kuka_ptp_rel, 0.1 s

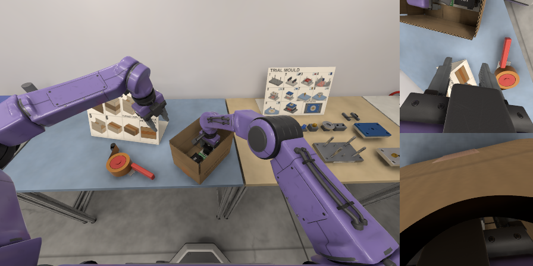R joints 104 -15 14 54 1 -58 84, 597 -46 32, 1 0 -100, -66 -75 0, 75. L joints 109 44 82 98 71 101 71, 537 155 287, 13 -11 -98, -74 65 -17, 50. Torso joints 839. Base. Head 0 49. Camera 129 0 693, 66 0 -75, 0 -100 0

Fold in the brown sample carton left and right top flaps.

; hold
